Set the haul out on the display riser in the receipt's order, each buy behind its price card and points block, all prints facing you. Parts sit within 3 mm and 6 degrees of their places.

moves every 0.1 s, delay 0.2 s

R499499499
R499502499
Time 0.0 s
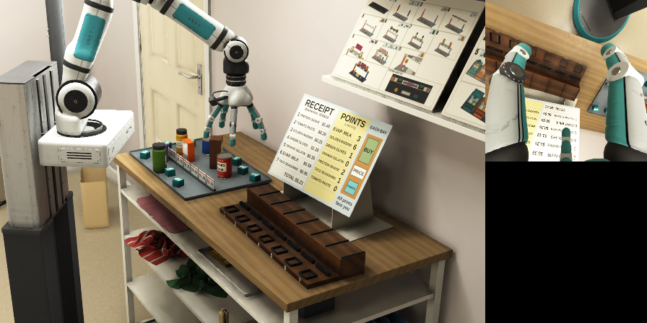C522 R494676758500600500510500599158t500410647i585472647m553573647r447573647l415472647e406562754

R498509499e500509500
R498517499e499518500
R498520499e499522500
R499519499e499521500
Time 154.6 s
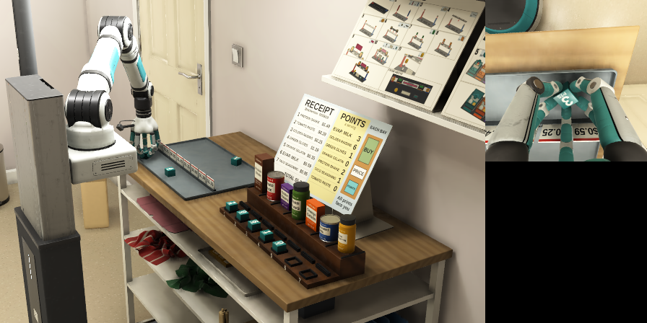C522 R403747905500600500545500589033t500476647i523493647m514520647r486520647l479494648e394614831

Rt500508497i490503495m495492495r506491495l509503494
Ri490503496l509503496
R500495496m497493497r503492496l508502496
R503489493t500507497m498494498r501492497
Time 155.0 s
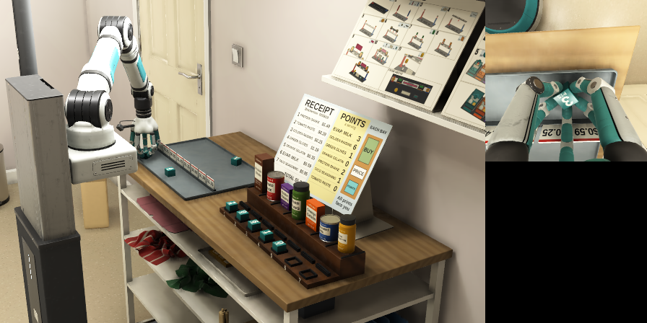C522 R403747905500600500545500589028t500477646i522493646m512519645r489518646l480494646e394614831

R508483486500501500500m499494498
R513482476500502500500
R519483466500503500500
R524484458500504500500
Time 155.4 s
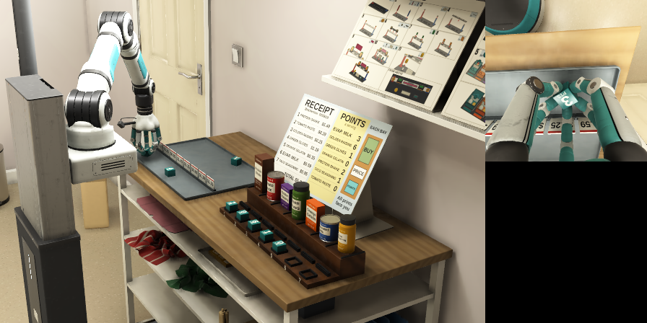C522 R407742899500600500546500589028t500477647i522493646m512519646r489518646l480494646e396607826

R528485452500504500500t500508497m500493498r500492498
R531487447500504500500
R532489445499504500500t500509496i490503495l509501496
R533490444499505500500i489503495m499492497r500491497
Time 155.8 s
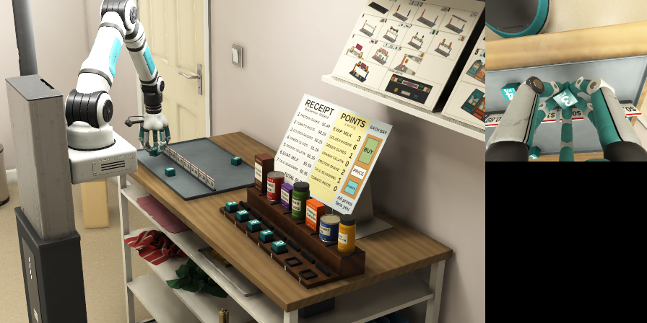C522 R419735879500600501552500586028t500477647i522493646m512519646r489518646l480494646e402595815

R533491444499505500500t500510495i488504494m499491496r501490496l511502495
R532493444499505500500t500511495i487504494m498490496r502488495l512502495
R532494444500505499500
R533494444500504499500m499490496r501489495
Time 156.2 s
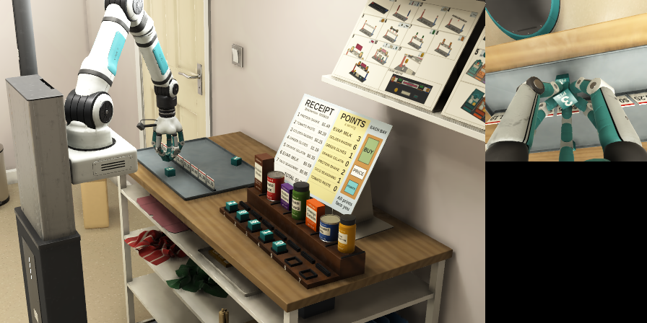C522 R434732855499600500558500582028t500477647i522493646m512518646r489518646l480494646e408586801

R533494444499504500500l512503494
R533495444499505500500
R533496444499505499500
R533497444499505499500
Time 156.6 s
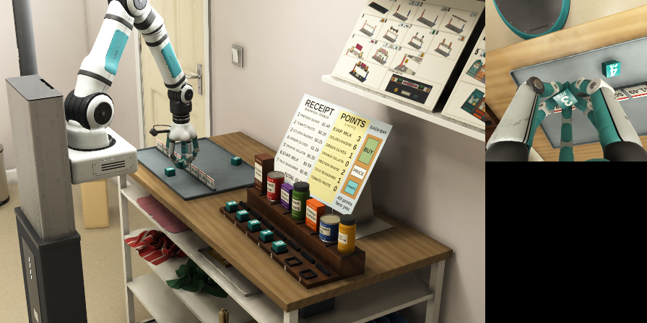C522 R449730830499600501563500577028t500477647i522493646m512518646r489518646l480494647e414581788

R533497444499505499500i487503493m500490497r500489496
R534497444499504500500
R534497444499504500500
R534498444499505499500
